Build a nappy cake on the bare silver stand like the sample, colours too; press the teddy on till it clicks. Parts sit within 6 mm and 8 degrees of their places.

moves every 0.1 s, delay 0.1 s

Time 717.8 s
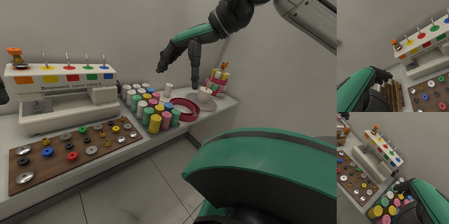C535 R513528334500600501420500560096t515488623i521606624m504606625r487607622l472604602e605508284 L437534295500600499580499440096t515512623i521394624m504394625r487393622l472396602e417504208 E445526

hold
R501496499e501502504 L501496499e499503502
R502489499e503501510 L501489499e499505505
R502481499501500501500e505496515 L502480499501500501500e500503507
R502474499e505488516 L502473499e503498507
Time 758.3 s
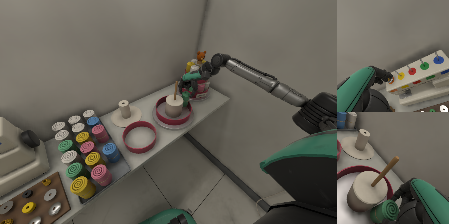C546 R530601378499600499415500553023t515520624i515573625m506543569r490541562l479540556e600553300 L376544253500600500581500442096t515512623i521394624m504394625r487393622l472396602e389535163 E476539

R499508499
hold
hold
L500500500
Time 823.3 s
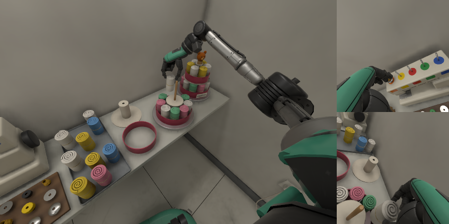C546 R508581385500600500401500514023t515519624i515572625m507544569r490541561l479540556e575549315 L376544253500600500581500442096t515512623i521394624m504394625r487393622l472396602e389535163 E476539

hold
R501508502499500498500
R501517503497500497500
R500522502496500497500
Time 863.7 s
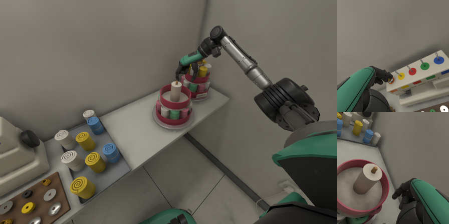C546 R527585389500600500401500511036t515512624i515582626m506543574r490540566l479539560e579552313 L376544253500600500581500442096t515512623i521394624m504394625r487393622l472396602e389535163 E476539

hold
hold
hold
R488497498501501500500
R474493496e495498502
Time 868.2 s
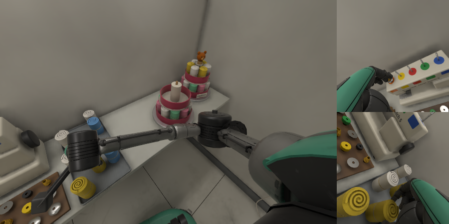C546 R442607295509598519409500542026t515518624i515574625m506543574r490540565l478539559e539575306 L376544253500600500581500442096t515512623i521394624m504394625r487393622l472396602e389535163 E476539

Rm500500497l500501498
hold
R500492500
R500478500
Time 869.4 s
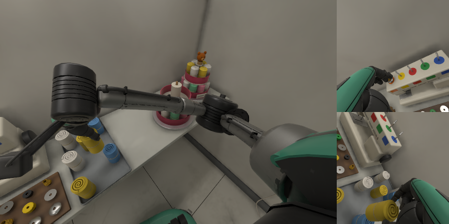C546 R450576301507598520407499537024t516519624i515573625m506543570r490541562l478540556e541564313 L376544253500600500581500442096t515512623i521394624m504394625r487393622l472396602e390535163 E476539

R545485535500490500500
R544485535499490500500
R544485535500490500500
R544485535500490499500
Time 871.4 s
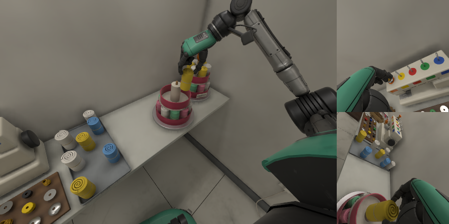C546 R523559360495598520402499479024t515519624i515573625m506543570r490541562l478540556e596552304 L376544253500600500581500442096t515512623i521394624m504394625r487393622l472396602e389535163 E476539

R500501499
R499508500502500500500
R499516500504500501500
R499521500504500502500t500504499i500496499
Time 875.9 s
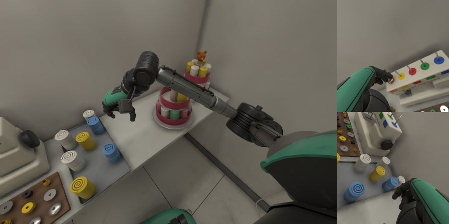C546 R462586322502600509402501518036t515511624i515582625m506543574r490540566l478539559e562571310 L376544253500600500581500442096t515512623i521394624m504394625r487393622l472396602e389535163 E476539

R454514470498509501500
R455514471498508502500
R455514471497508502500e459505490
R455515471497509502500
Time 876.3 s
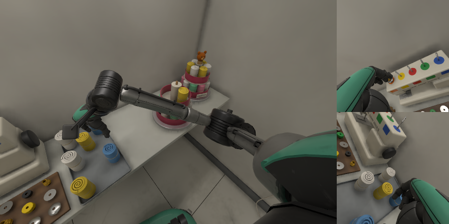C546 R443592309502600505405501530036t515511624i515582625m506543574r490540566l478539559e544575307 L376544253500600500581500442096t515512623i521394624m504394625r487393622l472396602e389535163 E476539

R457513472498509501500
R465511477498507501500
R475508484499504501500
R487504492499502501500
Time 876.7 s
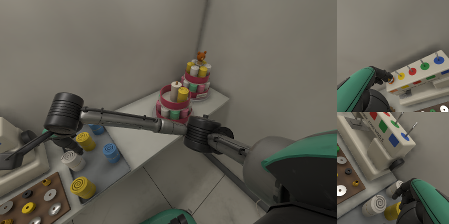C546 R426598298501600501409501541036t515511624i515582625m506543574r490540566l479539559e528577302 L376544253500600500581500442096t515512623i521394624m504394625r487393622l472396602e390535163 E476539

hold
hold
R501500500
R501502500t500502500i500498500
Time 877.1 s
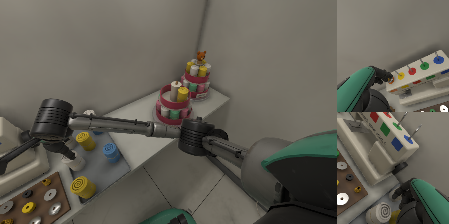C546 R423599296501600500410501543036t515511624i515582625m506543574r490540566l479539559e525577300 L375544253500600500581500442096t515512623i521394624m504394625r487393622l472396602e389535163 E476539

R500509501t500504500i501496500m500500499r500500499l500500499
R500516501t500502500i500498500m500500501r500501500l501500500
R500519501t500504500i500496500m500500499r500500499
R500517501t500502500m500500501r500500501l500500501
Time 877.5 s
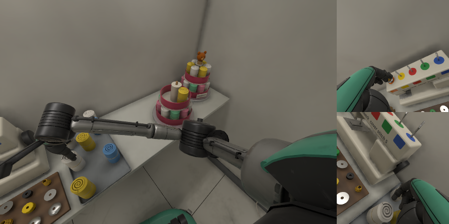C546 R423602296501600500410501543032t515514624i515579625m506543573r490540565l479539559e526578300 L375544253500600500581500442096t515512623i521394624m504394625r487393622l472396602e390535163 E476539

R500512500t500504500i500495500
R500507500t500504500i500495500
Rt500504500i500495500
Rt500504500i500501500
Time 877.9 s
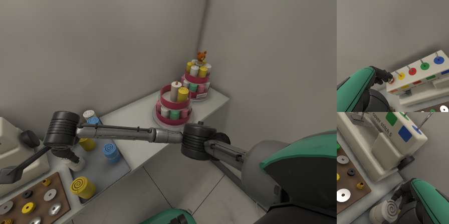C546 R423608296500600500409500542027t515517624i515575625m506543574r490540566l478539560e527580298 L375544253500600500581500442096t515512623i521394624m504394625r487393622l472396602e389535163 E476539

Rt500502500i501497500m500500499r500500499l501500499
Rm500500497r500500497l501501498
Ri500494500l501500497
Rt500502500m500500497r500500497
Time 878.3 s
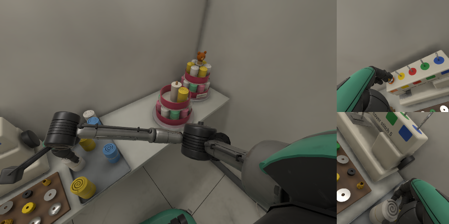C546 R423608296500600500409500542025t516519624i516575626m506543573r490540565l479539559e527580298 L375544253500600500581500442096t515512623i521394624m504394625r487393622l472396602e389535163 E476539

R500497500t500503500m500500498r500501498l500500498
R500486500
R501473500i500497499m500500499l500501499
R508461503
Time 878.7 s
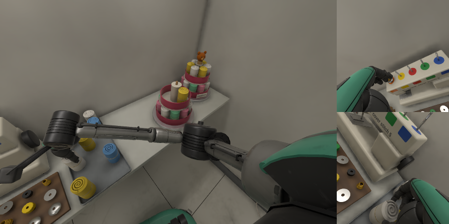C546 R423606296501600500410501543025t515518625i515573626m506543570r490541562l479539556e527579299 L376544253500600500581500442096t515512623i521394624m504394625r487393622l472396602e390535163 E476539

R517457508500501500500e505486514
R530463516501502500500e519489517
R541473522500503500500
R547479526500503500500t500505500i501496500r499500499
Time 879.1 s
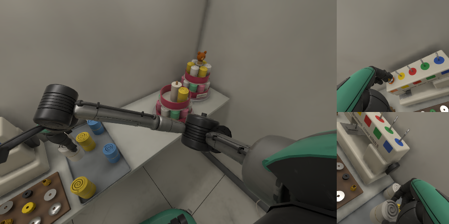C546 R429590300500600500410500544024t515519625i515573625m506543570r490541562l479540556e529575304 L376544253500600500581500442096t515512623i521394624m504394625r487393622l472396602e390535163 E476539

R549480526500503500500
R548480525500503500500
R548481525500503499500
R548481526500503499500
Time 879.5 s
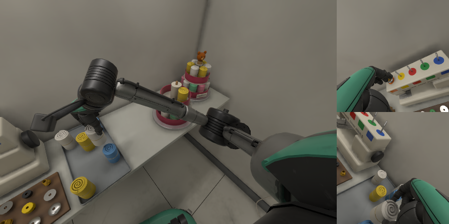C546 R448582310499600500412499548023t515519625i515573626m506543570r490541561l479540556e545574308 L375544253500600500581500442096t515512623i521394624m504394625r487393622l472396602e389535163 E476539

R548480526500503499500
R548480526500503499500
R547480526499503499500
R547480525499503500500
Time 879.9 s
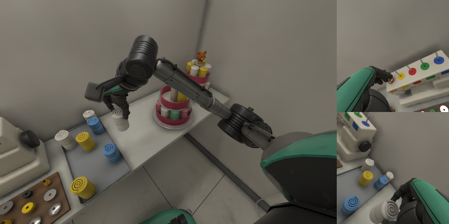C546 R468574320499600501414499552023t515520625i515573626m506543570r490541561l479540556e560572310 L375544253500600500581500442096t515512623i521394624m504394625r487393622l472396602e389535163 E476539

R547480525500503500500
R548480525500503499500
R547480526500503499500
R547480526500503500500
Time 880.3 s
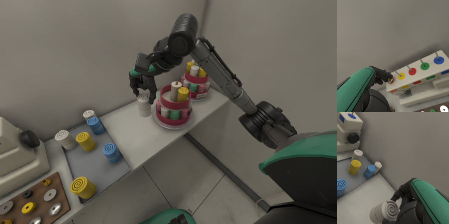C546 R487566331500600500417499555023t515520625i515572626m506543570r490541561l479540556e575568308 L375544253500600500581500442096t515512623i521394624m504394625r487393622l472396602e389535163 E476539

R546481527500503500500
R545484530500504499500
R542487534500504499500
R539492540500503500500
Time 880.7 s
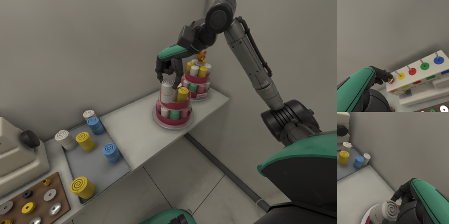C546 R506559342499600500419499559023t515520625i515572626m506543570r490541561l479540556e587563305 L375544253500600500581500442096t515512623i521394624m504394625r487393622l472396602e389535163 E476539

R535496544500503500500
R530502547500503500500
R526505547501503500500
R519506539501503500500
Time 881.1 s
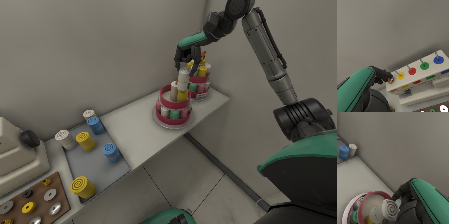C546 R521557359500600500422500563023t515520625i515572626m506543570r490541561l479540556e592560303 L375544253500600500581500442096t515512623i521394624m504394625r487393622l472396602e389535163 E476539

R513504528
R506501514
R502500505
R500500500
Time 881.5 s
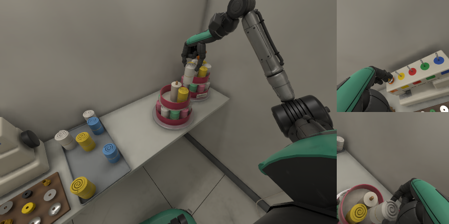C546 R527559371500600500424500564023t515520625i515572626m506543570r490541561l479540556e590558305 L375544253500600500581500442096t515512623i521394624m504394625r487393622l472396602e389535163 E476539

hold
R500501500
R500508502
R500516503
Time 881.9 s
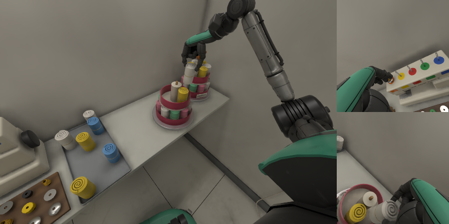C546 R527559372500600500424500565023t515520625i515572626m506543570r490541561l479540556e590559305 L375544253500600500581500442096t515512623i521394624m504394625r487393622l472396602e389535163 E476539

R499521502499500502500
R499521500499500503500
R500521499500500503500
R500520499
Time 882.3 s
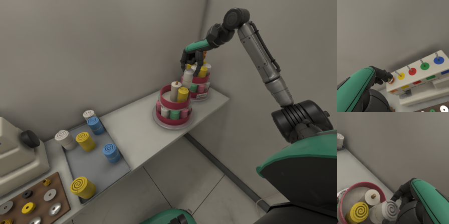C546 R527567372498600499424499564023t515520625i515572626m506543570r490541561l479540556e592562302 L376544253500600500581500442096t515512623i521394624m504394625r487393622l472396602e389535163 E476539

R500519499500500500500
R500518499
R499519499500500498500
R499519499
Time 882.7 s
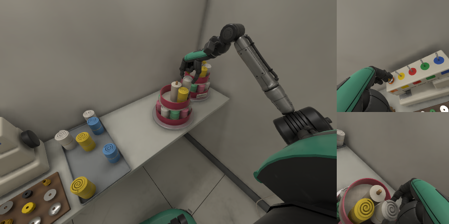C546 R527575372497600500424498565023t515520625i515572626m506543570r490541561l479540556e594565299 L375544253500600500581500442096t515512623i521394624m504394625r487393622l472396602e389535163 E476539

R499517499501500497500
R499514499501500496500
R499507500
R499502500
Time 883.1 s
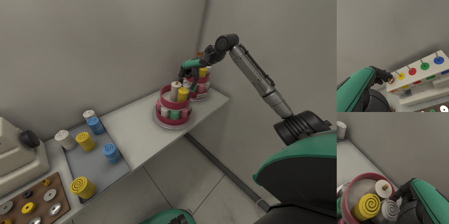C546 R527582372501600500424501564023t515520625i515572626m506543570r490541561l479540556e594566298 L375544253500600500581500442096t515512623i521394624m504394625r487393622l472396602e389535163 E476539

hold
hold
R501502500t501502499i500498499
R500503500t500501500i500499500
Rt500499500i500501500
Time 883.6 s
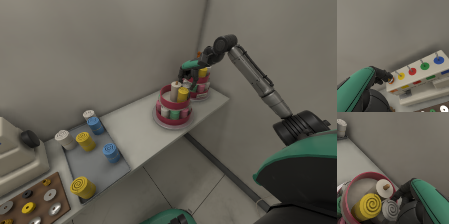C546 R526583372502600501424501564022t515520625i515572626m506543570r490541561l479540556e594566298 L375544253500600500581500442096t515512623i521394624m504394625r487393622l472396602e389535163 E476539

Rt500498500i500501500
R500499500t500498500i500502500
R500495500t500497500i500502500
R499483499t500495500i500505500m500500501r500500501l500500501
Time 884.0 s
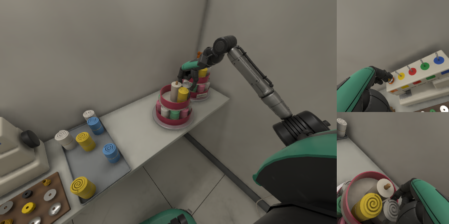C546 R526583372502600500424501564025t515518625i515574625m506543570r490541561l479540556e594567298 L376544253500600500581500442096t515512623i521394624m504394625r487393622l472396602e389535163 E476539

R494474497501499499500t500498500i500503500m500500502r500500502
R475478493504494498500t500494500i500507500m500500503l500500502
R456490488506490496500t500496500i500505500m500500503r500500502
R444499485507487495500r500500502l500500502
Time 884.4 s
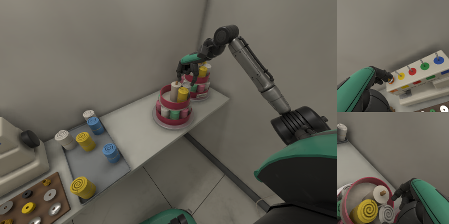C546 R522576371503600503422501562031t515515625i515579626m506543571r490541563l478540557e591565301 L375544253500600500581500442096t515512623i521394624m504394625r487393622l472396602e389535163 E476539

R441502484508487495500i500501500m500500502r500500502
R442506484508487496500
R443510484508487496500l501499501
R444513485509487497500
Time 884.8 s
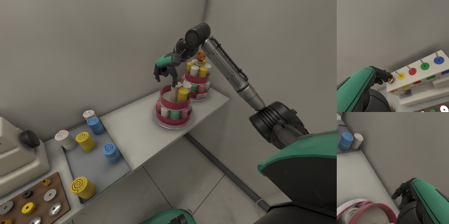C546 R500576365509599514412501547037t515511625i515583626m506543574r490541565l478540559e579567307 L376544253500600500581500442096t515512623i521394624m504394625r487393622l472396602e390535163 E476539

R444515485509487497500
R445516485509487498500
R445516485509487498500
R445517485509487499500r500500501
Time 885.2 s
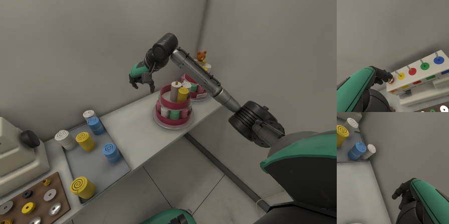C546 R476582359510596528405501530037t515511625i515583626m506543574r490541565l479539559e565570310 L376544253500600500581500442096t515512623i521394624m504394625r487393622l472396602e389535163 E476539

R445517485509487499500
R445516485509488500500
R446516485509488500500
R446517485509487500500
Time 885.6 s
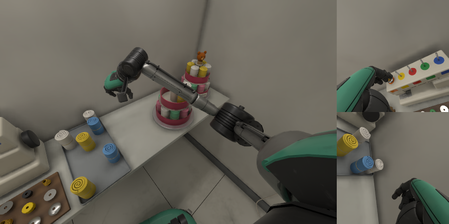C546 R454588354506591541401501512037t515511625i515583626m506543574r490541566l479539560e550572310 L376544253500600500581500442096t515512623i521394624m504394625r487393622l472396602e389535163 E476539

R446517485509487501500
R446517486509487501500
R449516487508488502500
R458513489507490502500
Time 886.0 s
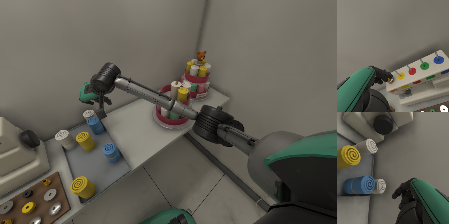C546 R431595348498585552400501494037t515511625i515583626m506543574r490541566l479539560e535572308 L376544253500600500581500442096t515512623i521394624m504394625r487393622l472396602e389535163 E476539

R470510492505493502500e481496495
R485505496503496501500
hold
R500500500
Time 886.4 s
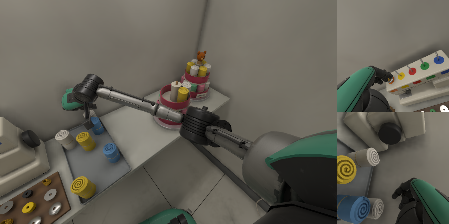C546 R417599345491581558401500483037t515511625i515583626m506543574r490541566l479539560e527571305 L376544253500600500581500442096t515512623i521394624m504394625r487393622l472396602e390535163 E476539

hold
R500501501t500502500i500498500
R502509501i500497500r500500499
R503517502t500503500i500497500m500500498r500500498l500500498
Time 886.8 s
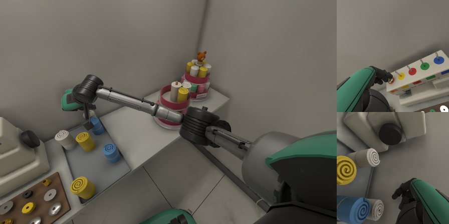C546 R417600345490581558401500483036t515512625i515582626m506543574r490541566l479539560e527571305 L375544253500600500581500442096t515512623i521394624m504394625r487393622l472396602e390535163 E476539

R503521502t500500499i500499500m500501500r500499500l501500500
R501519501t500503500i500496500m500500499r500500499l500500499
R500513500t500501500i500498500m500500501r500500501l500500501
R500507499t500505500i500495500
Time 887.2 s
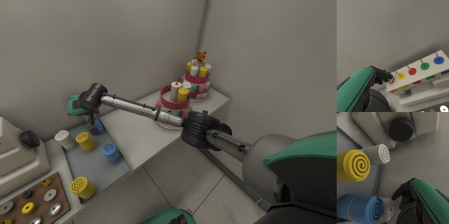C546 R418607345490581558401500483032t515514624i515578626m506544573r490540565l479539559e528573304 L375544253500600500581500442096t515512623i521394624m504394625r487393622l472396602e389535163 E476539

Ri500495500
Rt500505500i500495500
Rt500504500i500496500
Rt500502500
Rt500502499i500495499m500500498r500500498l501500498
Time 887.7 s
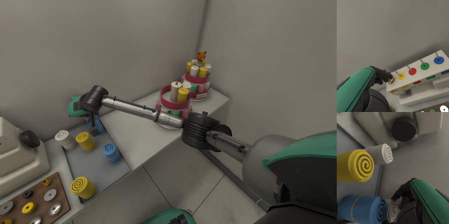C546 R418609345490581558401500483026t515518625i515574626m506543574r490540566l478539559e528574303 L375544253500600500581500442096t515512623i521394624m504394625r487393622l472396602e389535163 E476539

Rt500504499i500494499m500500497r500500497
R500497500m500500497l501500497
R500487500m500500497r500501498l500501498
R500473500
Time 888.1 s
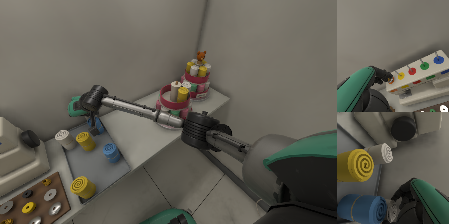C546 R418608345490581558401500483025t515518624i515572625m506543571r490540563l479539557e528574304 L375544253500600500581500442096t515512623i521394624m504394625r487393622l472396602e390535163 E476539

R500459500
R501450499
R505446499500501500500
R513449500500503500500
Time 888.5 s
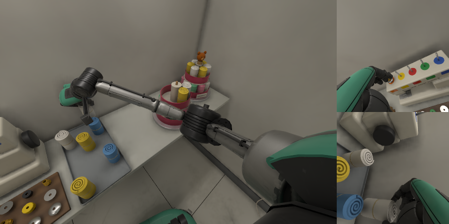C546 R418591345490581558401500483025t515518624i515572625m506543569r490541562l479540556e527569306 L375544253500600500581500442096t515512623i521394624m504394625r487393622l472396602e390535163 E476539

R528461501500507500500
R542475501500512500500
R551485501500514499500
R553487501500515499500
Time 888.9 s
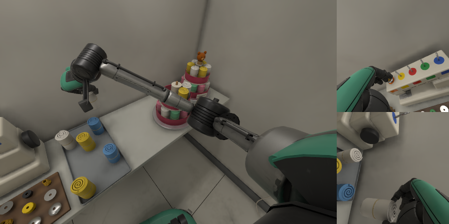C546 R431577345496581559400499495024t515518624i515572625m506543569r490541562l479540556e533566310 L375544253500600500581500442096t515512623i521394624m504394625r487393622l472396602e390535163 E476539

R553488502499515499500
R553488502499515500500
R553488502500515499500
R553488502500515499500e533498503
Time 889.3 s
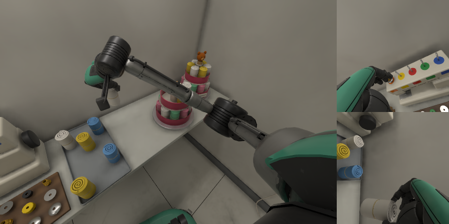C546 R453571346508581558401499515024t515518624i515572625m506543569r490541562l479540556e546568312 L375544253500600500581500442096t515512623i521394624m504394625r487393622l472396602e390535163 E476539

R553488502500515499500
R553489502499515499500
R553489503499515499500
R553489505500515499500
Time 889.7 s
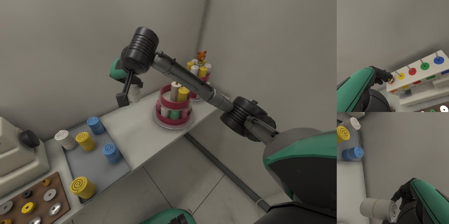C546 R475566347520581555406499535024t515518624i515572625m506543569r490541562l479540556e560567312 L376544253500600500581500442096t515512623i521394624m504394625r487393622l472396602e389535163 E476539

R552489509500515499500
R551489513500515499500
R550490518499514499500
R546492520499513500500
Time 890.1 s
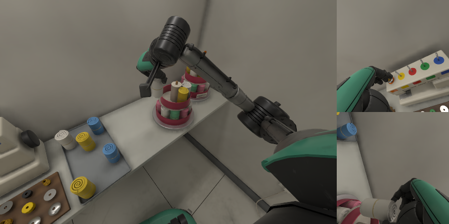C546 R496562351531581550415499553024t515518624i515572625m506543569r490541562l479540556e572565310 L376544253500600500581500442096t515512623i521394624m504394625r487393622l472396602e389535163 E476539

R537493518500511500500
R525495514500508500500
R513497508500504499500
hold
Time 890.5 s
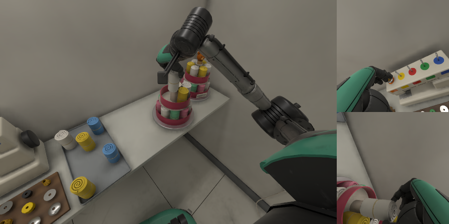C546 R510559357537581545423500564024t515518624i515572625m506543569r490541562l479540556e581563308 L375544253500600500581500442096t515512623i521394624m504394625r487393622l472396602e389535163 E476539

hold
hold
hold
R497508501502500499500
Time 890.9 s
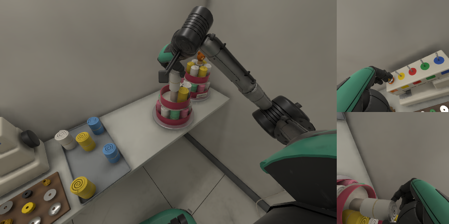C546 R510559357538581545423500564024t515518624i515572625m506543569r490541562l479540556e582563308 L376544253500600500581500442096t515512623i521394624m504394625r487393622l472396602e389535163 E476539

R494516502503500499500
R495522501504500499500
R499522500504500499500
R501521500
